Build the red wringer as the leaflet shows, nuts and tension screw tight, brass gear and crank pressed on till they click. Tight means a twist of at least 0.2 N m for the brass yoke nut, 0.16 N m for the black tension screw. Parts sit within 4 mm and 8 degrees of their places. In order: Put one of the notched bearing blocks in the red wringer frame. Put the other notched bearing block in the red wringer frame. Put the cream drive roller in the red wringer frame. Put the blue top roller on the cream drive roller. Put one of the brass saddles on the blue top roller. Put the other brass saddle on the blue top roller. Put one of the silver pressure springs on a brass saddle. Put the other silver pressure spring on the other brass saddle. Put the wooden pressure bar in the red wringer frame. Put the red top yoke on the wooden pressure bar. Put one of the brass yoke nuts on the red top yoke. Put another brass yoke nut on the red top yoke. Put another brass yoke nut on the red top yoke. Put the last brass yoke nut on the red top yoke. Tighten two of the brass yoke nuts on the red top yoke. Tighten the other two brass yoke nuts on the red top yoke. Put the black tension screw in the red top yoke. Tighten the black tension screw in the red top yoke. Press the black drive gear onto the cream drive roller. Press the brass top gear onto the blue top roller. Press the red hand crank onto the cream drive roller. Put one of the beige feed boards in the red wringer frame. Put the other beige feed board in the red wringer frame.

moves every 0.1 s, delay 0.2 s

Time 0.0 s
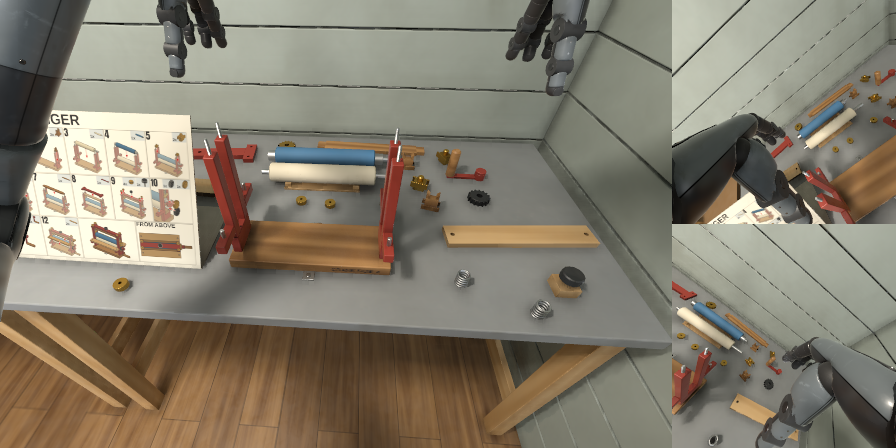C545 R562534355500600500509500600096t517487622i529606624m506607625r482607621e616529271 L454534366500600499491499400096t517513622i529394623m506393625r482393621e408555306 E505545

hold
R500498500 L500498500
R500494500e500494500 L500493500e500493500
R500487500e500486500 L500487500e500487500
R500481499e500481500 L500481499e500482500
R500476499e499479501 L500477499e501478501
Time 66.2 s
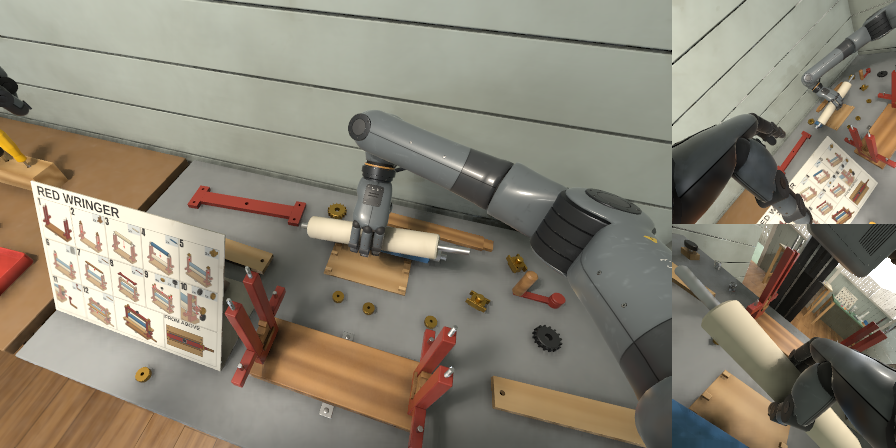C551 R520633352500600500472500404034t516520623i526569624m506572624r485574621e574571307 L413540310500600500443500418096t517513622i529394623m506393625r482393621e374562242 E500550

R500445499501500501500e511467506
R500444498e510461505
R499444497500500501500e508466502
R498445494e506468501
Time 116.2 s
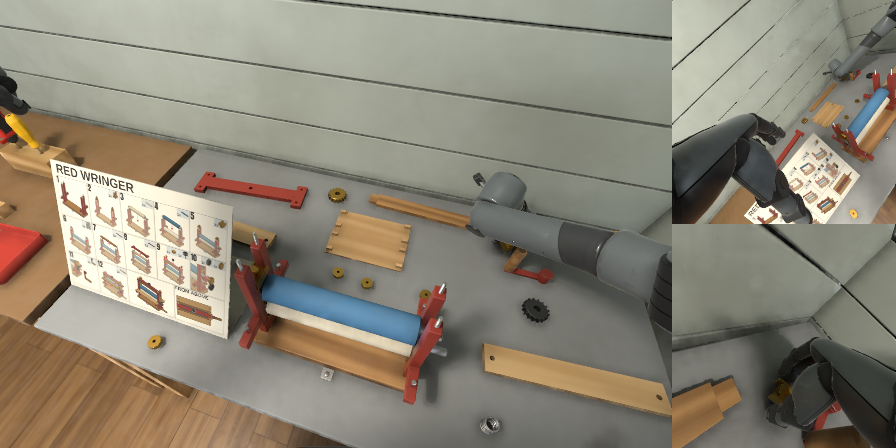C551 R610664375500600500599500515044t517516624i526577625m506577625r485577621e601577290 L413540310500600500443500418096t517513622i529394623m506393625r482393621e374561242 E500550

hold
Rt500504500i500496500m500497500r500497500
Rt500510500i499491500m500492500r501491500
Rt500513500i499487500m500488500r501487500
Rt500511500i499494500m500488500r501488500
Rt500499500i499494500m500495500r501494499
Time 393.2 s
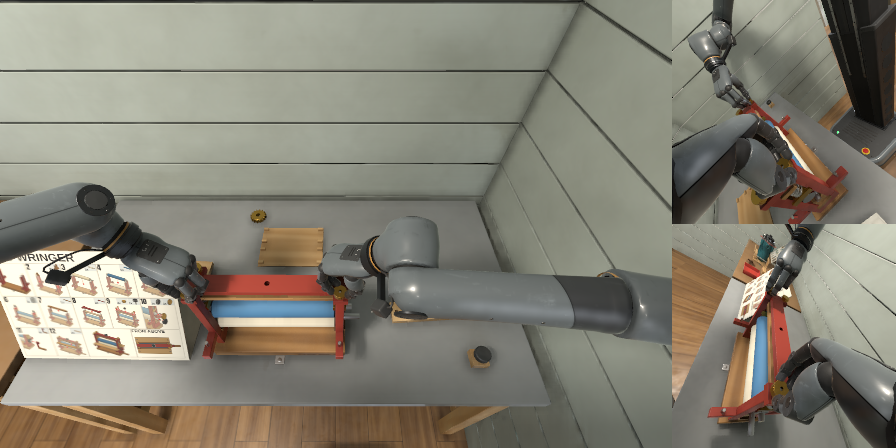C550 R503639324500600499422501563016t516530623i525564624m506561623r486542556e606586279 L427640322500600500406500534013t519466622i525439623m506434624r486458556e377557261 E500550

R498502500500553500500 L503499501499549501500
R498502500501552500500t505520493i499490497m500494497e450538497 L503499501499550501500e516509529
R498502500501550499500 L503499500499548500500
R498501501501540499500 L503499500499538500500t498480492i500504499
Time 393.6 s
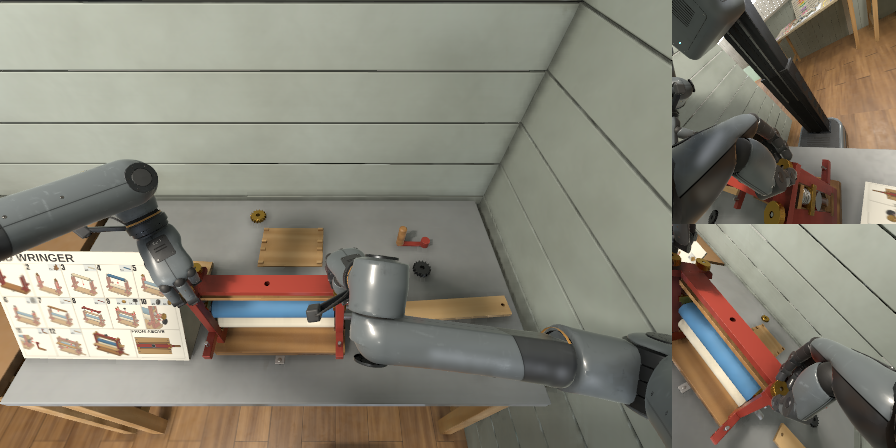C551 R503639324500600499480501598016t516530623i525564624m506561623r486542556e595601274 L426640323500600500445500584014t519467622i525440623m506435624r486458556e382563271 E500550

R498501501501528499500t506523492i499490497 L503499499499527501500
R499500500500515499500t506524492i499489497m500494498 L503499498500515501500
hold
R499501501m500493497 L503499497499501501500t497481493i500503499m500511496
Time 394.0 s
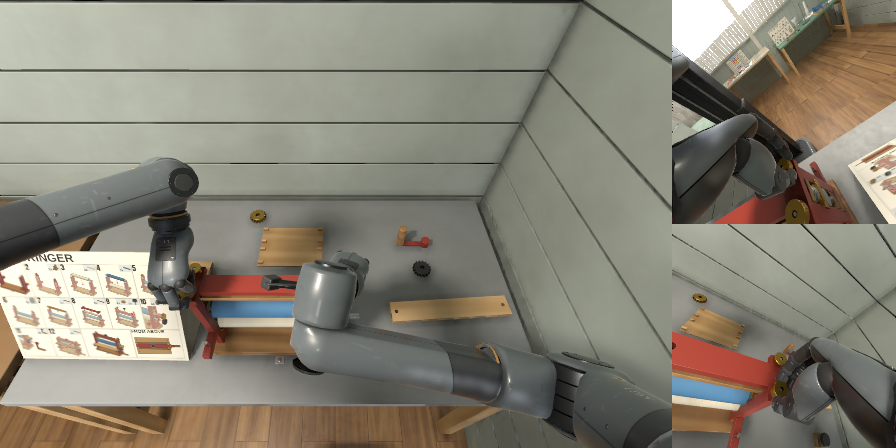C551 R503639324500600500542501591016t516530623i525564624m506561623r486542556e575612272 L426640324501600500501500600014t518467622i525440623m506435624r486458556e386565278 E500550

hold
Rt504516495i499492497m500495498 L503499498t498486495i500502499m500508497
R499500501t501505499i500498500m500499500 Lt499496499i500501500m500502499
Rt500499500i500501500m500501500 Lt500501500i500499500m500499500
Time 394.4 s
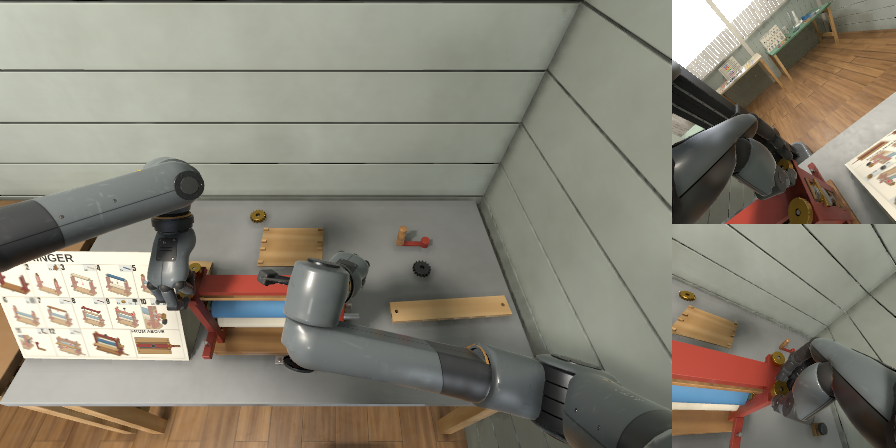C551 R503639324500600499544501590016t516530623i525564624m506561623r486542556e575612272 L426640324500600500503500600014t518468622i525440623m506435625r486458556e386565278 E500550

Rt500499500i500502500m500502500 Lt500501500i500499500
Rt501498500i500502500m500502500 L502499498t500501500i500498500m500498500
Rt501498500i500503500m500502500 Lt499501500i500497500m500497500
Rt501494500i501506500m500507500r500499502 L501499499t499506500i501493501m500493500r500501502
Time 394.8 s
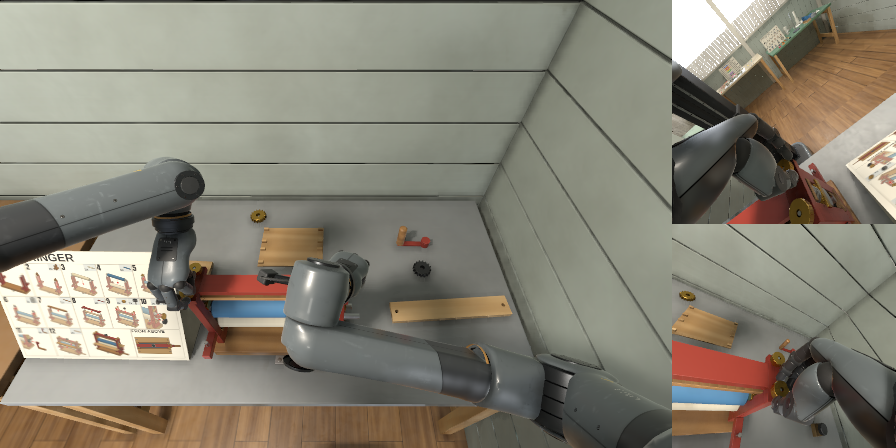C551 R502639324500600499544501590020t515528623i525566624m506563623r486542556e575612273 L427640324500600500503500600018t519471623i525439623m506434625r486458556e386565279 E500550

Rt501493500m500510501r500499505 Lt498508500i501492501m500495500r500501505
Rm500507501r500497506 Lt498509500i501493501r500502508
Rt500498500r500498506 Lt499504500i500495500
Ri500501500r500499506 Lr500501505
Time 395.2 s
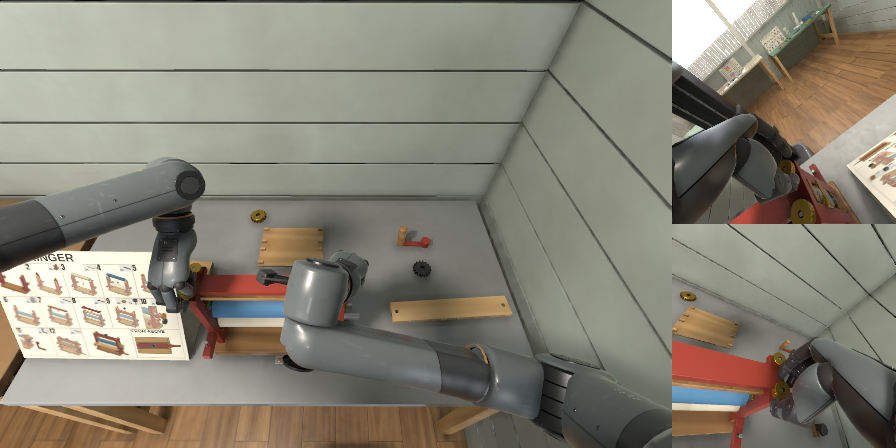C551 R502639324500600499543501590030t516523623i526571624m506569624r487542558e575612273 L427640323500600500503500600029t518476623i525433624m506428625r487458558e386565278 E500550

Lt500499500r500500503
hold
R500497500 L500498500
R500496500500498500500e504496504 L500496500500498500500
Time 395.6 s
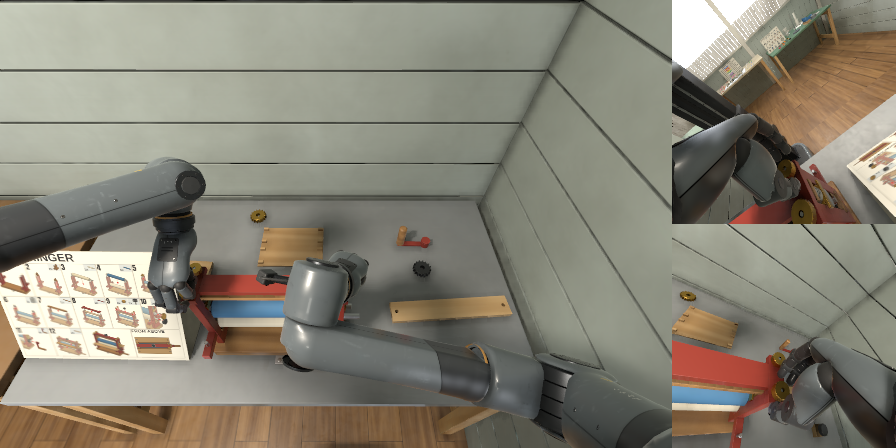C551 R502639324500600499543501590035t517521623i526572624m506572624r487540566e575612273 L427640323500600500503500600035t517480623i526428624m506428625r487460566e386565279 E500550

R500498500500488500500 L501496500500488500500
R500500500500476500500 L501499499500476500500
R500501499500463501500 L501500498500464500500
R501500499500453501500e550471503 L501500498500455499500e487489480
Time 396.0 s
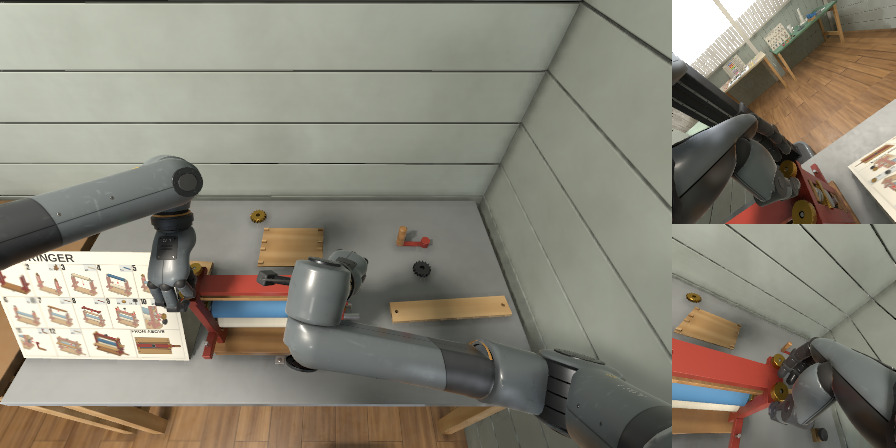C551 R502639324501600499531500595035t516521623i526573624m506572624r487540566e581609274 L427639323500600500490500600035t517479623i526428624m506428625r487460566e385564277 E500550

R501499498500448501500 L501500499500451499500
R501498499500447501500 L501500499500450500500
R500498499500448501500 L501500499501449499500
R500498499499449501500 L500500500501450499500
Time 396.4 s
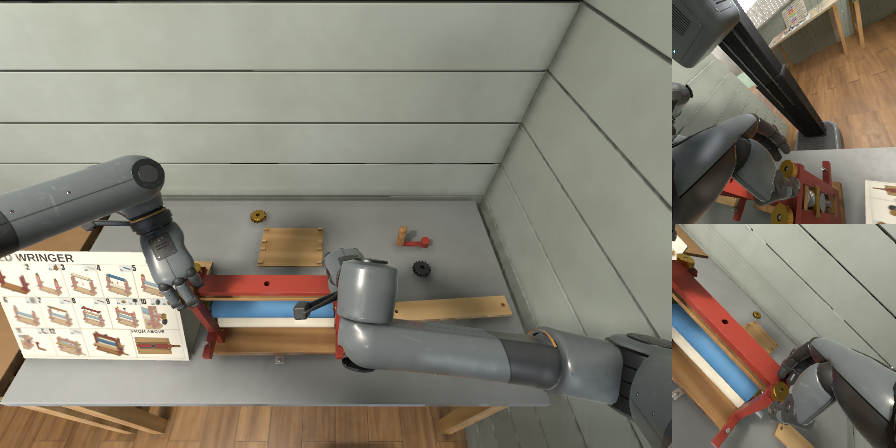C551 R502639324501600500461501592035t516521623i526573624m506572624r487540566e600595276 L427639323499600499430500571035t517479623i526428624m506428625r487460566e379559267 E500550

R500499500499450501500 L500500500500452499500
R500499502499452501500e506473515 L501500499501454499500e493469473
R501499502499455501500e496455530 L501500499501457499500
R501499500499457501500 L501500499501459500500
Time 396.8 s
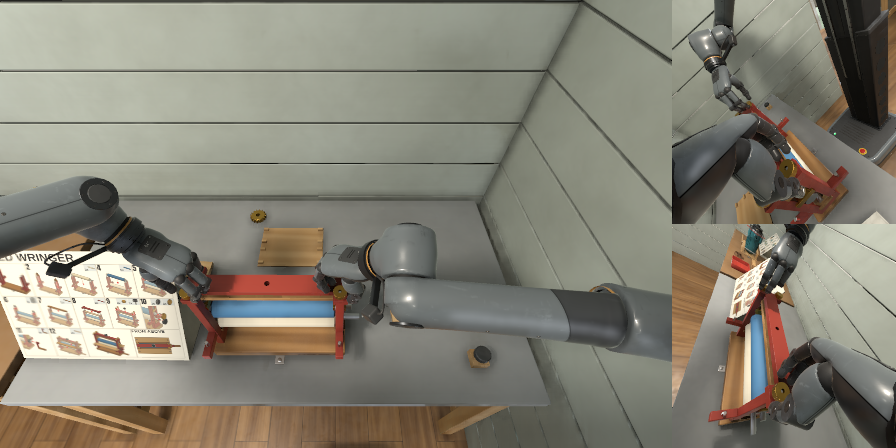C551 R502639323501600500408501539035t516521623i526573624m506572624r487540566e607579283 L428639323499600499400499504035t517479623i526428624m506428625r487460566e375548254 E500550

R502498504500458500500 L500500499501463500500
R499498500499454500500 L501499499501469499500
R499497500499450500500 L502500499501478499500
R499498500499448500500 L503503499501490499500
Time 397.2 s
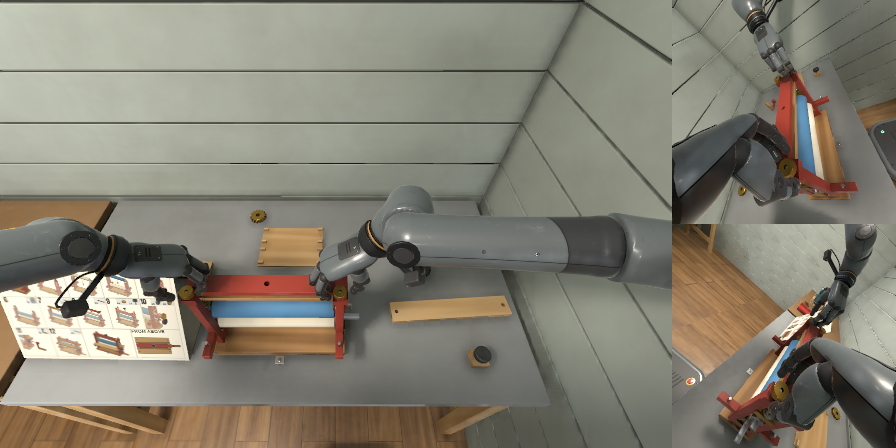C551 R503639324501600500402501482035t516521623i526573624m506572624r487540566e603566293 L428639322499600499412498452035t517479623i526428624m506428625r487460566e374540248 E500550

R499499500499448500500 L502505499t500496501i500503501m500505500
R498500501499448499500 Lt500491501i499508501m500510500
R498500501499447499500 L500501500t500494500i499506500m500505500
R499499500499447499500e455496516 Lt500490498i500505499m500505499r500500499
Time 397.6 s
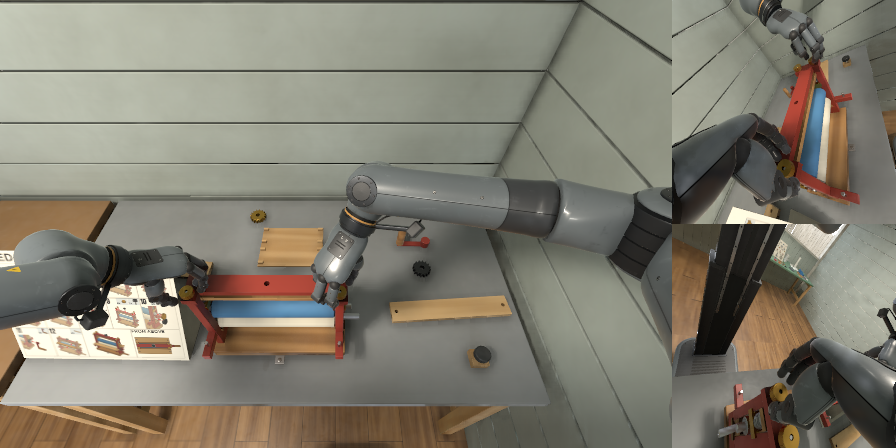C551 R503638324499600501442500419035t516521623i526573624m506572624r487540566e588568303 L429640322500600500424500435034t517479623i526428624m506428625r487460566e374539246 E500550

R499499499500452499500 L499500499500504500500t501483495i499508498m500508497r500500497
R499499500500462499500 L499500500500512500500t502479493i499509497m500511496
R500501500500474499500 L499500500500522501500m500512495r500500497
R501503500500488499500 L499500501500531501500t501480493i499509497m500514494r500500497
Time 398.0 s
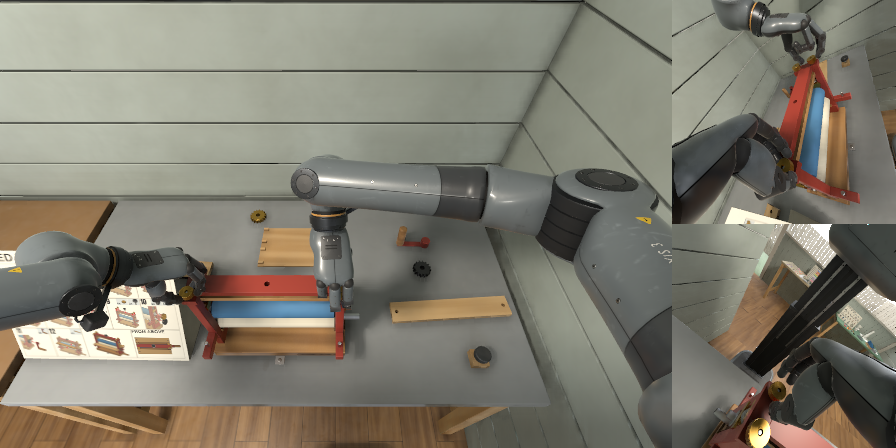C551 R502638324499600500515500401035t516521623i526573624m506572624r487540566e570567310 L429641322500600500422500437018t517469623i525436624m506434625r487460565e374539246 E500550

R500504501t500502500i500499500m500498500 L500500501499537500500t501480493m500515494
Rt500507500i499493500m500492500 L500499501499542500500r500500497
R500502500t500505500i499494500m500495500 L500499502500545500500m500513495r500500497
Rt501506499i500497500m500498499 L500500501500546500500e508527529
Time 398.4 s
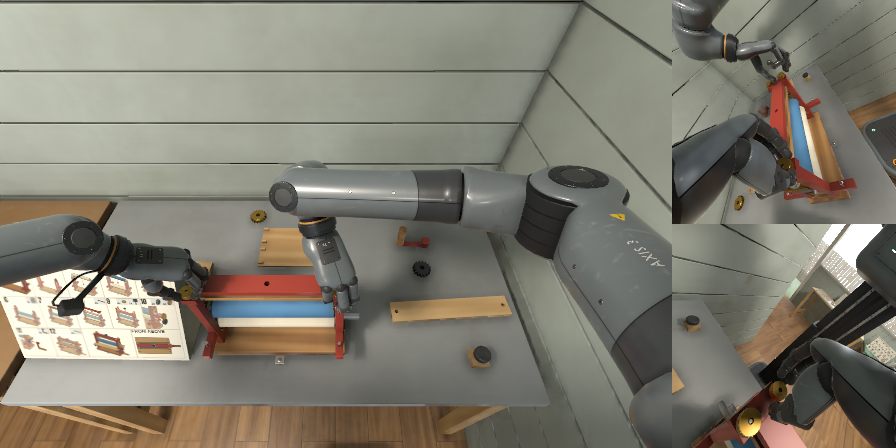C551 R502639324500600499537499407034t516521623i526572624m506572624r487540566e565567311 L428641322499600500403500476015t518468623i525438623m506436624r487460561e374545251 E500550

R501500500500501500500t500499500i500499500m500499500 L501500501499547500500t500479492r500499498
R501500500500509500500t500503500i500496500m500496500e504498500 L501500501499547501500
R501500500500521500500t500502501m500496501 L501499500500546501500
R502500500500535500500i500496500m500495500 L501499500500546501500t499480493i500506498m500512495r500499499
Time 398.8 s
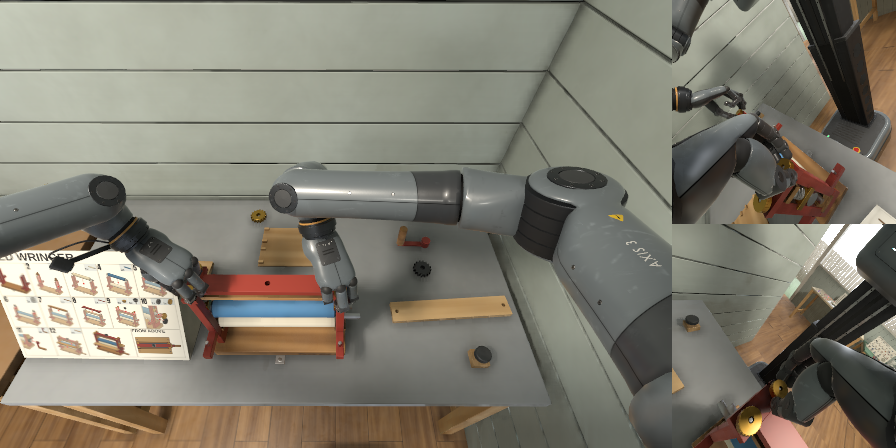C551 R502639324500600499535499406024t517527623i525567624m506567624r487540566e566567310 L428640323501600500414501551015t519468623i525439623m506436624r487459558e379558266 E500550

R502500499500546501500t500501500i500501500e535504490 L501499500500547501500e515510526
R502500499501551501500t501509497i500495498m500496498r500500499 L501499500500547501500
R502500498500552500500t503519494i499491497m500493497r500500497 L501499500500546501500t499481493i500505498m500511495r500499499
R502500498500552500500t504524491i499487496m500491495e544499480 L502499500500538501500t499482494
